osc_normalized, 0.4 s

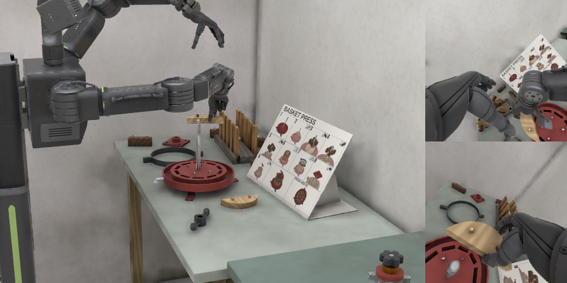R 592 82 240, -17 8 -98, 44 90 -1, 47, tips 13 9 105, 20 70 105, 6 66 105, -9 36 47, -18 35 42. L 568 53 499, 0 0 -100, -100 0 0, 81, tips 13 10 103, 18 -89 104, 3 -90 105, -11 -90 102, -24 -88 86. Base. Camera -108 -1978 847, 31 90 -31, 95 -32 1

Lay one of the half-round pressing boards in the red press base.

[-0.152, 0.044, -0.463, -0.007, 0.002, 0.437, 0.21, 0.000, 0.000, 0.000, 0.000, 0.000, 0.000, 0.000, 0.000, 0.000, 0.000, 0.000, 0.000, 0.000, 0.000, 0.000, 0.000, 0.000, 0.000, 0.000, 0.000, 0.000, -1.00, 0.000, 0.000, 0.000, 0.000, 0.000, 0.000, 0.000, 0.000, 0.000, 0.000, 0.000, 0.000, 0.000, 0.000, 0.000, 0.000, 0.000, 0.000]
